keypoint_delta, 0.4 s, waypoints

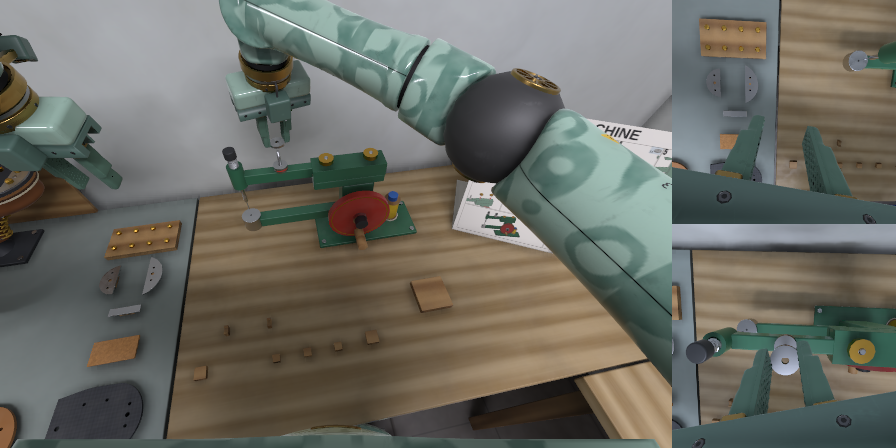R -107 310 438, -10 97 21, 90 0 43, 25. L -336 281 298, 0 98 21, 100 0 0, 37. Base. Head 0 52. Camera 603, 0 79 61, 100 0 0

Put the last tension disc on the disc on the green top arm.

R500504503507499505490499497 L500500500 B500500500
